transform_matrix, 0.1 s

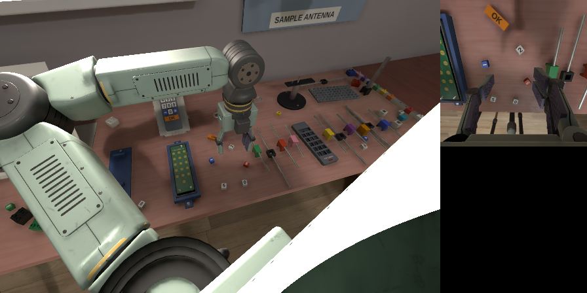R 474 -278 73, 0 1 -100, -32 -95 -1, 68. Base. Camera 218 -44 496, 51 -37 -78, -58 -81 0
matrix: 0.947 -0.322 0.001 0.474 -0.322 -0.947 0.008 -0.278 -0.002 -0.008 -1.000 0.073; gripper: 0.068
base: 0.000 0.000 0.000

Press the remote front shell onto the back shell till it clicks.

matrix: 0.949 -0.316 -0.003 0.450 -0.316 -0.949 0.003 -0.339 -0.004 -0.002 -1.000 0.073
